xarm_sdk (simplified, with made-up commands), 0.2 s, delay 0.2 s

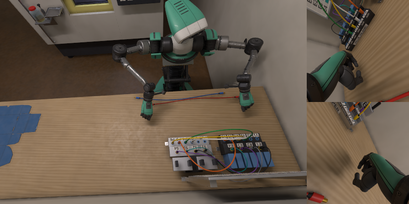R 606 -293 54, 3 -34 -94, 99 12 -1, 5, tips 18 32 106, 18 62 108, 7 43 74, -10 40 66, -21 39 60. L 574 376 55, 1 34 -94, -100 4 0, 5, tips 18 -33 106, 18 -61 107, 6 -43 74, -10 -40 66, -21 -39 60. Base. Camera 981 -209 1003, -45 -3 -89, 3 100 -5
right.set_servo_cartesian([606.1, -292.8, 53.9, -179.4, 20.1, 97.3])
right.set_gripper_position(47)
right.move_thumb(17.6, 32.2, 106.5)
right.move_index(18.0, 61.8, 107.9)
right.move_middle(6.6, 43.1, 74.4)
right.move_ring(-9.9, 40.2, 66.0)
right.move_little(-21.4, 39.0, 59.6)
left.set_servo_cartesian([574.2, 375.5, 55.4, 179.8, 19.7, -92.3])
left.set_gripper_position(40)
left.move_thumb(17.9, -32.8, 106.1)
left.move_index(18.2, -61.4, 107.5)
left.move_middle(6.2, -43.3, 74.4)
left.move_ring(-9.9, -40.3, 66.0)
left.move_little(-21.3, -39.1, 59.7)
base.move(0.0, 0.0, 0.0)

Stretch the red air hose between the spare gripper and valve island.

right.set_servo_cartesian([604.3, -292.6, 55.2, -179.7, 20.1, 97.2])
right.set_gripper_position(46)
right.move_thumb(17.7, 32.0, 106.6)
right.move_index(17.6, 61.3, 108.0)
right.move_middle(6.5, 43.1, 74.5)
right.move_ring(-9.9, 40.2, 66.3)
right.move_little(-21.3, 39.0, 59.6)
left.set_servo_cartesian([572.0, 375.5, 56.6, 180.0, 19.7, -92.3])
left.set_gripper_position(42)
left.move_thumb(17.9, -32.6, 106.2)
left.move_index(18.1, -61.5, 107.5)
left.move_middle(6.3, -43.3, 74.8)
left.move_ring(-10.0, -40.2, 65.8)
left.move_little(-21.2, -39.3, 59.6)
base.move(-82.9, 25.1, 0.2)
